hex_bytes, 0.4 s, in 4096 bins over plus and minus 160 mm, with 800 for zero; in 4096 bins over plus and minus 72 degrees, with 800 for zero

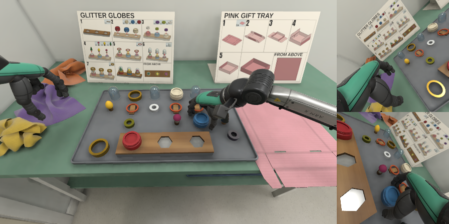R 117 385 321, 0 100 0, -65 0 76, 73, tips 15 3 124, 24 91 126, 7 91 125, -10 40 66, -21 39 60. L -300 252 262, 0 100 0, -11 0 -99, 68, tips 15 -5 124, 24 -89 126, 6 -88 126, -10 -41 66, -22 -39 60. Base. Head 0 35. Camera 417, 0 74 68, 100 0 0

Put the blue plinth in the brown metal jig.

800800800800800800A218018BF80180073B8008007338018008008008008008008008008008008008004A5800800800800800800800800800800800800800800800800800800800800
